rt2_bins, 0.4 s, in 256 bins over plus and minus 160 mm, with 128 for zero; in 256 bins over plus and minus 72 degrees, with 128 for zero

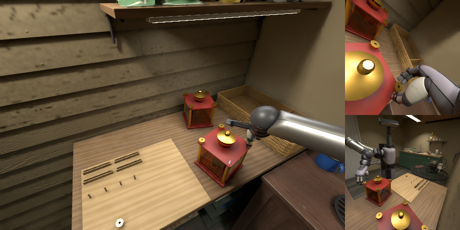R 528 -300 158, -2 0 -100, 80 -59 -1, 30, tips 12 18 105, 20 60 106, 5 61 106, -9 34 52. Base. Camera 137 -4 593, 79 -2 -61, -2 -100 0

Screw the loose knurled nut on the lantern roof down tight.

0 128 129 128 128 128 205 156 129 128 128 128 128 128 128 128 128 128 128 129 128 128 128
